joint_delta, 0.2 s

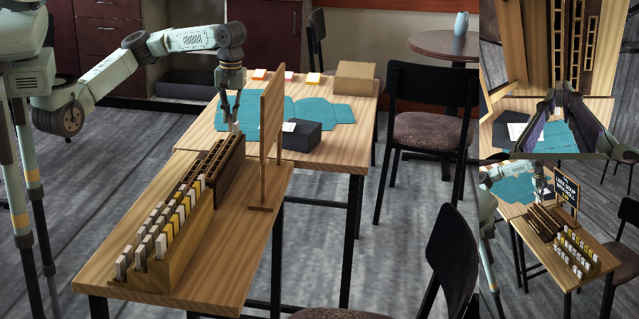R joints -49 108 74 94 70 104 64, 721 -9 170, -1 -1 -100, -91 41 1, 11. Torso joints 585. Base. Camera 438 -1716 852, 16 89 -43, 98 -18 0

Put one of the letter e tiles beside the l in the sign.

R492495519496514484520497 B500500500
